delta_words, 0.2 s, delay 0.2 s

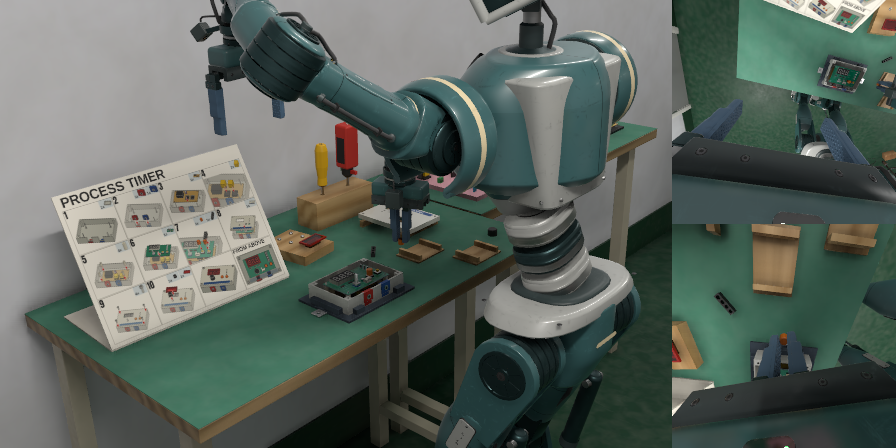R 104 738 1693, 0 100 0, 90 0 -43, 11. L -154 379 1363, 0 100 0, 71 0 71, 110. Base. Camera 818, -2 38 92, 100 4 0

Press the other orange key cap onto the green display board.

R left 52 up 3 near 80 ccw 9 close 11 L right 0 B500500500
